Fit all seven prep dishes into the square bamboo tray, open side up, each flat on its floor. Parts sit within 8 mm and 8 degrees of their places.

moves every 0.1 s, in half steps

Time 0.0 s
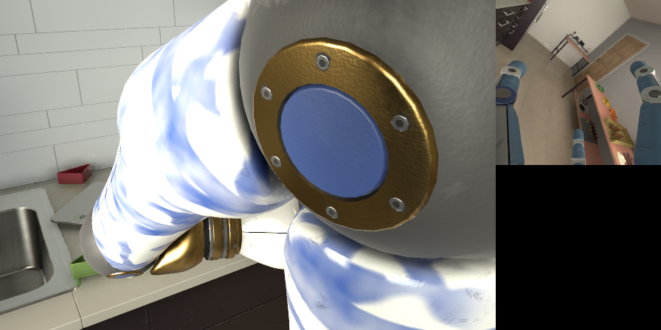C523 R531554345596506526527471408142t500418647i571541647m429541647e510504275

hold
R500494500
R500482500e500482500
R500466500e500464503
R500454500e501458498
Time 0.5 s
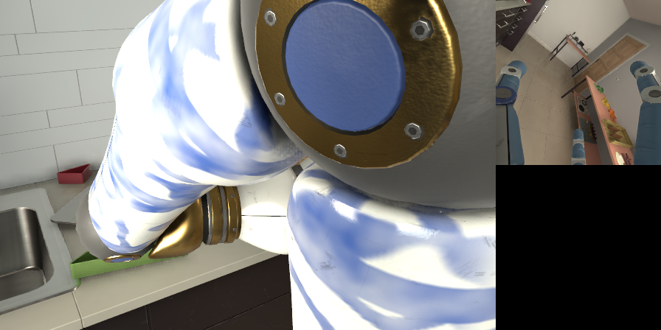C523 R531549345596506526527471408142t500418647i571541647m429541647e510501275

R500450500e502460491
R500454500e499460494
R502460501e500460500
R502462501e500460503
R500462500e500460503
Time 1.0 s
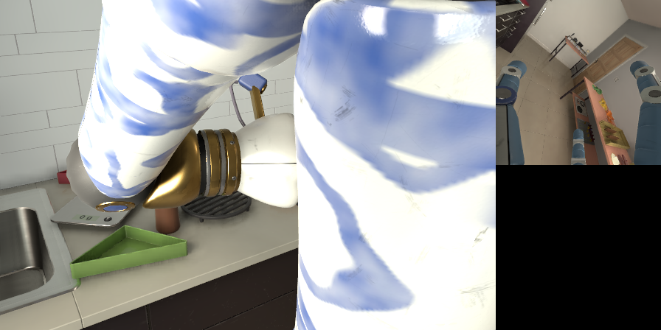C523 R531537345596506526527471408142t500418647i571541647m429541647e511490274

R500470500e498458509
R500484500e497468510
hold
hold
hold
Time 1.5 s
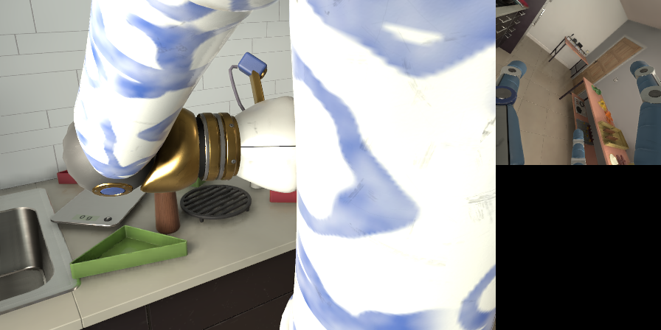C523 R531534345596506526527471408142t500418647i571541647m429541647e510484275

hold
hold
B502497500
B507492501
B514486503
B520479505
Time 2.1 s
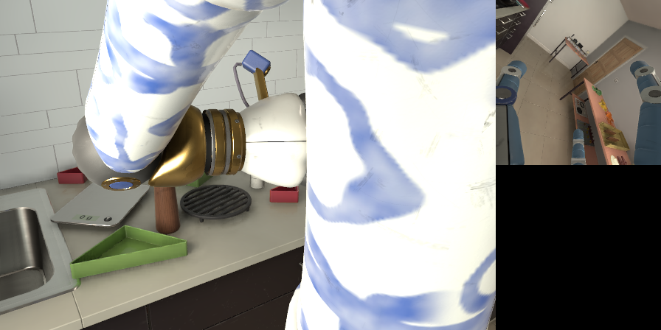C523 R533534349596506527527471408142t500418647i571541647m429541647e512484279

B525473505
B530467506
B535463507
B539459508
B543455509
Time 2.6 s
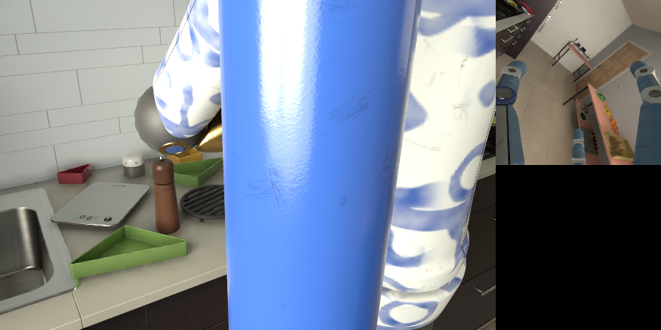C523 R540534373596506529529471409142t500418647i571541647m429541647e521484302

B545452509
B546451509
B547450510
B547450510
B546450509
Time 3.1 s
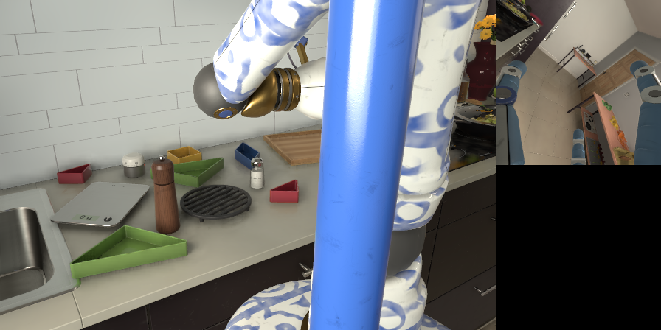C523 R551534409594506532533471410142t500418647i571541647m429541647e534484337

B545452509
B542455509
B539458508
B535463507
B531468506
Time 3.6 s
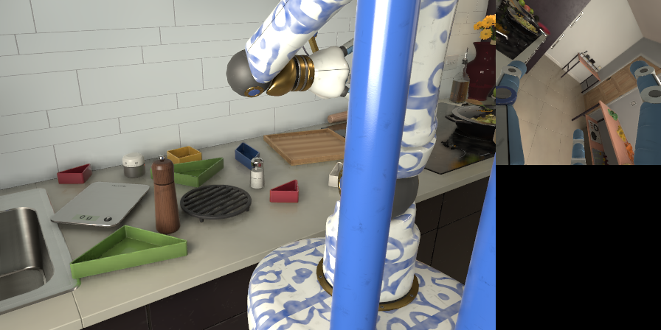C523 R559534440593506535536471411142t500418647i571541647m429541647e545484368

B526472505
B520478504
B514485503
B508492502
hold
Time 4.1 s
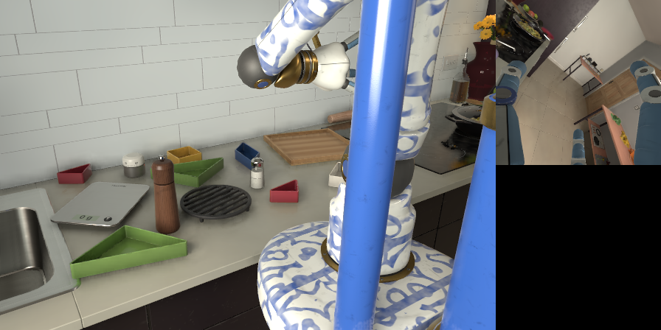C523 R562534454593506537537471412142t500418647i571541647m429541647e549484382

hold
hold
hold
hold
hold
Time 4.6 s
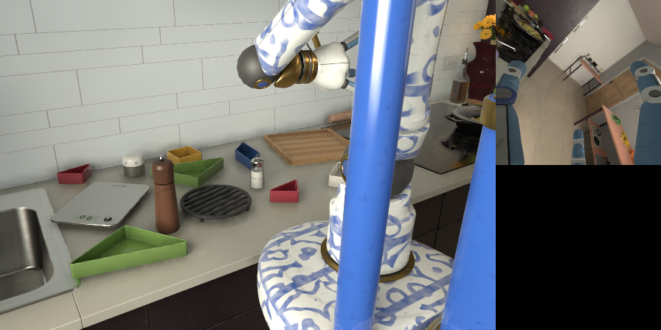C523 R562534454593506537537471412142t500418647i571541647m429541647e549484382

R495502503500500503500t500502500i499499500m501499500
R489506509503500505500t500507500i494497500m506497500
R480510517505500509500t500512500i490494500m510494500
R470514524508500515500t500511500i490495500m510495500
R459520534510500522500t500509500i491495500m509495500
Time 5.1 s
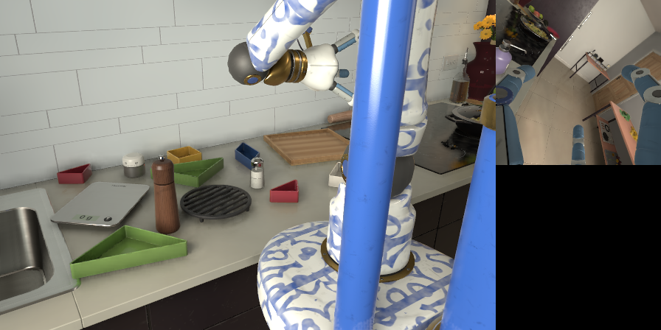C523 R557537458592513537539479410124t500430647i560535647m440535647e547482388

R451526540512498526500t500506500i491495500m509495500
R447528545514500527500t500505500i491494500m509494500
R446528546514502527500t500505500i491495500m509495500
R446528546513500529500t500506500i491495500m509495500
R446526543513500529500t500507500i491495500m509495500
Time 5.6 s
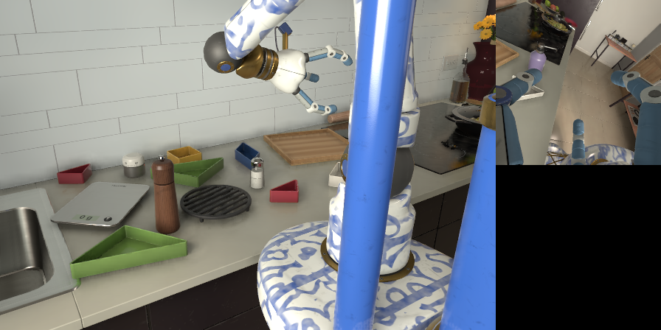C523 R542545471586531539541501409098t500439647i548528647m452528647e544481406

R447526542514502527500t500508500i490494500m510494500
R446528546513504529500t500508500i490494500m510494500
R446528546514504530500t500508500i490494500m510494500
R447528545514504530500t500508500i490494500m510494500
R446528543513504529500t500508500i489494500m511494500
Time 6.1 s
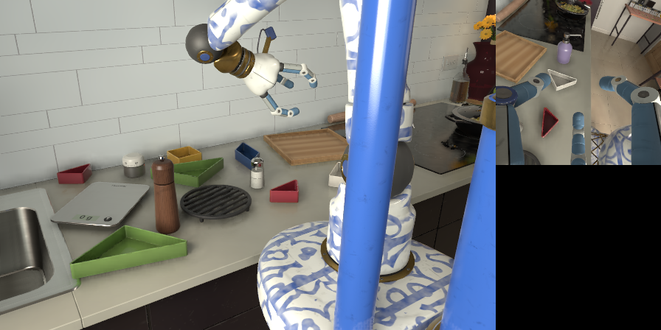C523 R527553483577549541534524409069t500451647i534519647m466519647e540483422

R446528546511506527500t500511500i489493500m511494500
R447528545510506529500t500512499i489493499m511493499
R447528545511506530500t500512499i488493499m511493499e493516546
R447528545511506530500t500513500i489494500m511494500
R447528545510508529500t500512500i495498500m505498500
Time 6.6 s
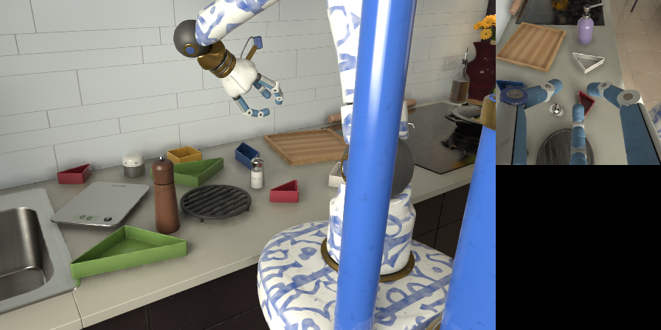C523 R511561496565564541518540410033t500469647i518510647m482510647e537488435

R446528543510508529500t500511500i496498500m504498500
R446528543510508529500t500512500m503498500
R447528545510508529500t500506498i490494496m510494496
R449528546508510530500t500501500i499499500m501499500
R448528543507510529500t500501500i499500500m501499500
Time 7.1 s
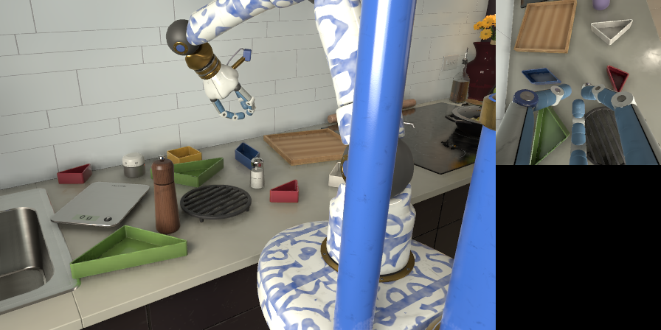C523 R497569508550576541497549413016t500480646i512507645m488507645e533494446

R447528545507510529500t500510497i491495495m509495495
R447530545507510529500t500501501i502501501m498501501
R447530545507510529500t500501500i499499500m501500500
R447528545506512531500t500497502i507504503m493504503
R447528545504512529500e492532535
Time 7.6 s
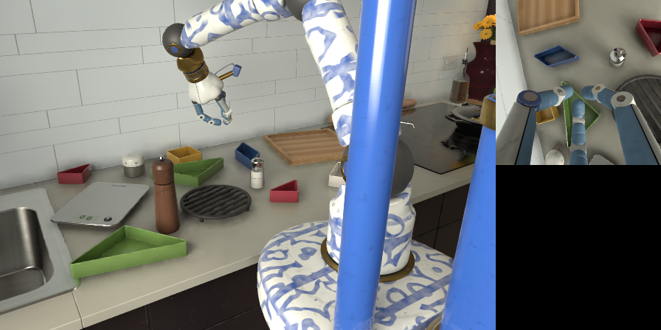C523 R481578520533585541474550417015t500483646i512507646m488507646e529501455

R448530543504512529500e492534535
R448530543504512529500
R448528543504512529500
R447530545501512530500
R449530546501512530500
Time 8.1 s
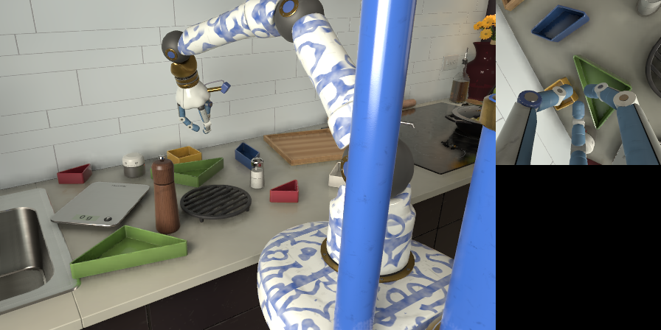C523 R466587533514591539451541423019t500483647i515509646m485509646e525512464

R447530545501514530500
R448530543500514528500
R448532543500514528500
R450534544500514528500
R448534543500512528500
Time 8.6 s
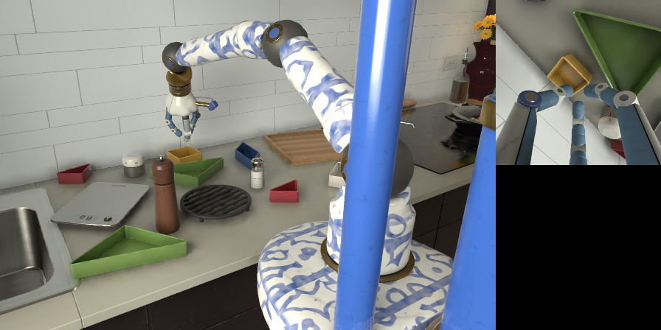C523 R452596545496592538432525431019t500483647i515509646m485509646e519525471

R450534541498512530500
R454534540497512529500
R461530535498510524500
R468526526497508519500
R482518516500506513500
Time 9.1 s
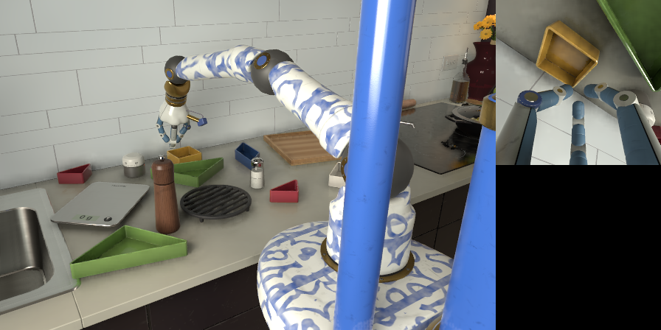C523 R441604554480591536422507438019t500483647i515509646m485509646e513540476

R489512509501504508500
R496506502
hold
hold
R500508500500502500500
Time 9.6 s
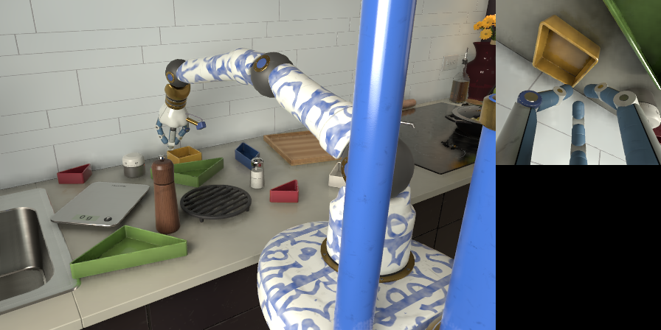C523 R440606554478590537421506439019t500483647i515509646m485509646e513541476

R497518500
R497526500500502500500
R498530499
R500534500
R500534500
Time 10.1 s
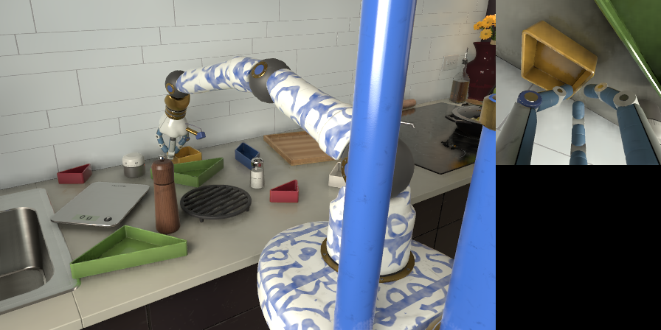C523 R440614554479590537420506440019t500483647i515509646m485509646e512545477

R500524500
R500512500
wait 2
R500500500
hold
Rt500503500i498499500m502499500
Rt500505500i496498500m504498500
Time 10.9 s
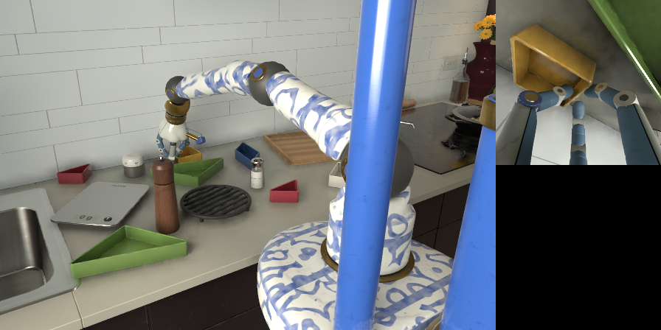C523 R439617554479590537420506440018t500483647i515509646m485509647e512546477

Rt500505500
Rt500505500i496497500m504497500
Rt500505500i496497500m504497500
Rt500505500i496497500m504497500
Rt500500499i495497500m501500500
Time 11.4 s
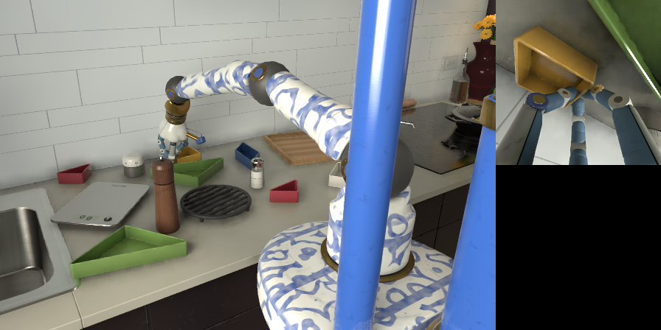C523 R439617554479590537420506440007t500489648i510506647m490506647e512546477

Rt500499499i494496499
Ri494496499
Rt500513494i487492491m514492492
Rt500524487i477486480m526485481
Rt500531480i469481468m533481470
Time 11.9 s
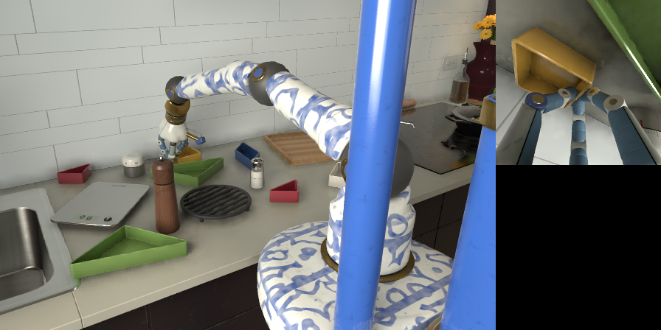C523 R439617554479590537420506440000t500490646i505505646m494505646e512546477

R501498498t500528481i470481470m531481471
R501490498m530481472
R503478500
R510464503500498500500e517486504
R525454508500494500500
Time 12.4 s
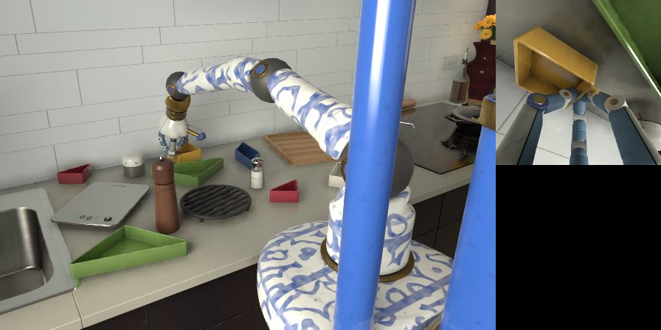C523 R440613554478590537420505440000t500491646i505505646m494505645e513544477

R552452512500490500500
R575458516500488500500
R591468522500488500500
R596478525500486500500
R597486524500486500500
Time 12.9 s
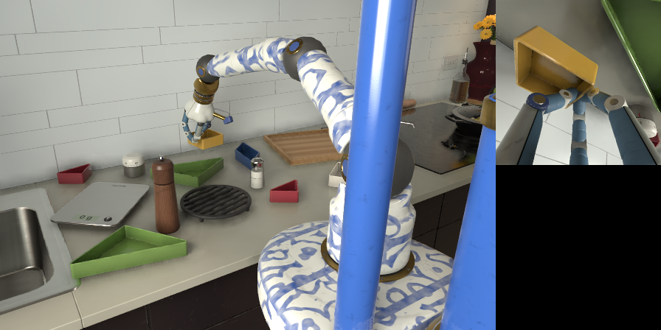C523 R460603559474590535427506431000t500491646i505505646m494505645e533533481

R600488524500486500500
R602490525500488500500
R599494525500488500500
R597498524498486499500
R599500525498486499500e567516504
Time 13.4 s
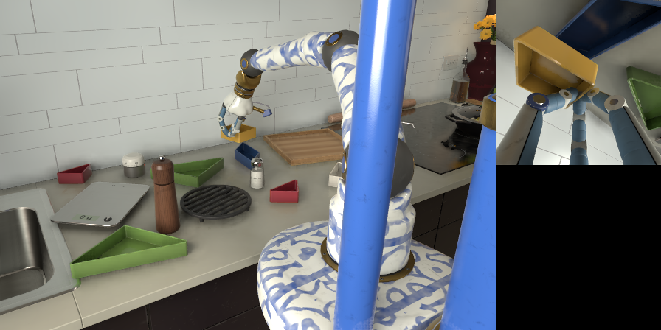C523 R488601566470590531437505423000t500491646i505505646m494505645e554531482

R599500525500488500500e566520503
R599502525501488498500
R600504524501488498500
R600508524500488500500
R597510524500488500500
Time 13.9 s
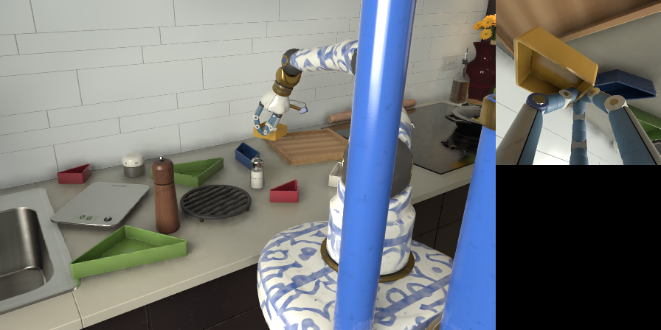C523 R515603572467590527447505416000t500491646i505505646m494505645e569537482

R590512523500488500500
R576512519500490500500
R561514514501492498500
R539514509501494498500
R520512504
